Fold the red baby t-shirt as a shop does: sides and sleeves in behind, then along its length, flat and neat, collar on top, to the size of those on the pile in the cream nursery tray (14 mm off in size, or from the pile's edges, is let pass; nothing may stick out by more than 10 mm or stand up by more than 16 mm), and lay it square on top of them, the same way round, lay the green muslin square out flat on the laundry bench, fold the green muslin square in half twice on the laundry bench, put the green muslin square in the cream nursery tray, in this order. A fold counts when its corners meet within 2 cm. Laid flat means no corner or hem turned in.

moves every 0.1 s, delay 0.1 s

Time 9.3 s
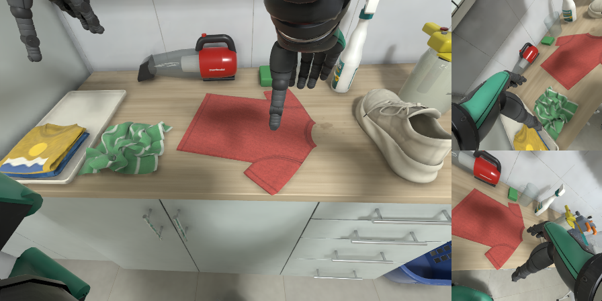C547 R520549325499600500543500590096t515488623i521606624m504606625r487607622l472604602e586503262 L432530346500600500457501410096t515512623i521394624m504394625r487393622l472396602e377521264 E526542

hold
B501500505
B502500517
R500500500 B504500532
B505500547
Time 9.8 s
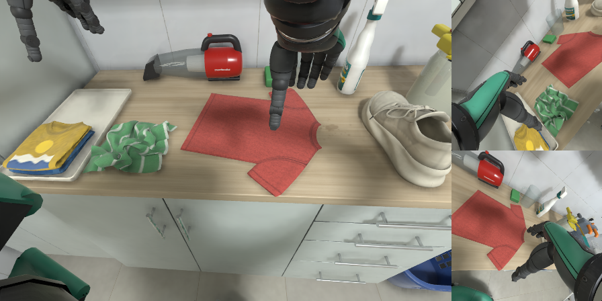C547 R520549325499600500543500590096t515488623i521606624m504606625r487607622l472604602e586503261 L432530346500600500457500410096t515512623i521394624m504394625r487393622l472396602e378521265 E526542

B507500558
B508501565
B508501568
B507500566
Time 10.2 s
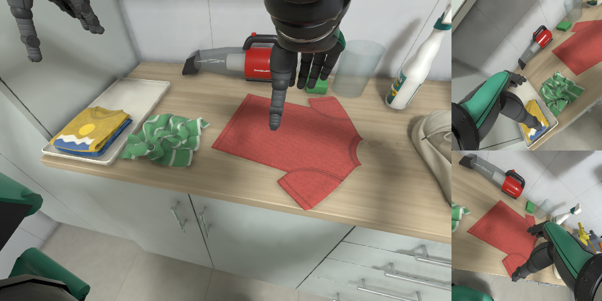C547 R520549325499600500543500590096t515488623i521606624m504606625r487607622l472604602e587503259 L432530347500600500457501410096t515512623i521394624m504394625r487393622l472396602e378521266 E526542

L500499499 B507500559
B506501549
B504500535
B502500518
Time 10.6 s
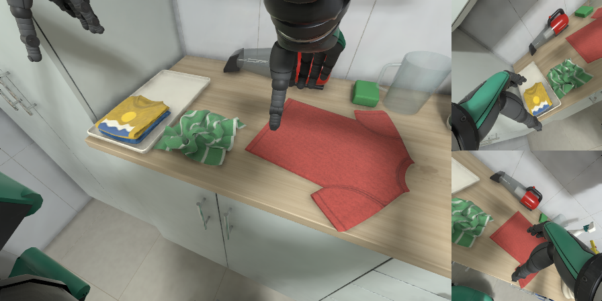C547 R520549325499600500543500590096t515488623i521606624m504606625r487607622l472604602e587503261 L432530346500600501457501410096t515512623i521394624m504394625r487393622l472396602e378521265 E526542

hold
hold
hold
hold
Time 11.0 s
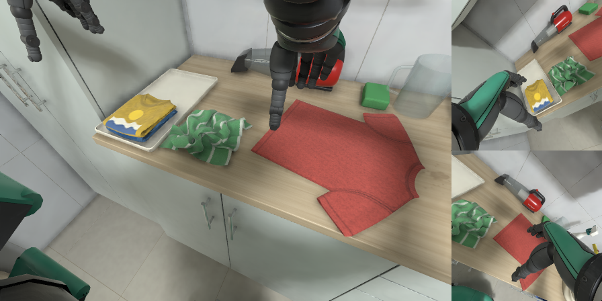C547 R520549325499600500543500590096t515488623i521606624m504606625r487607622l472604602e586503262 L432530346500600501457501410096t515512623i521394624m504394625r487393622l472396602e377521264 E526542

hold
E490502
E465506
E434511
E413515
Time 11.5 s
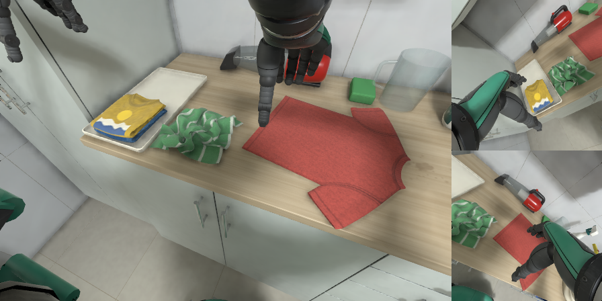C548 R513549326499600500536500593096t515488623i521606624m504606625r487607622l472604602e583503269 L423530341500600501464501407096t515512623i521394624m504394625r487393622l472396602e375520254 E521542

E413515
E435511
hold
hold
